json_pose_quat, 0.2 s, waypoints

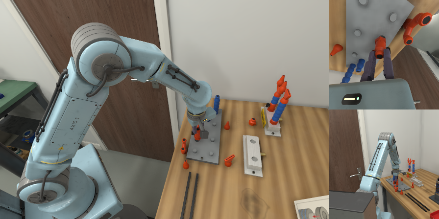R 566 -84 85, 0 -1 -100, -98 22 0, 18. Camera 263 -406 633, 35 64 -69, 81 -57 -12
{"arm": {"position": [0.566, -0.084, 0.085], "rotation": [0.002, 0.624, -0.781, 0.001], "gripper": 0.018}}

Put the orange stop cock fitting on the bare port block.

{"arm": {"position": [0.588, -0.106, 0.108], "gripper": 0.000}}
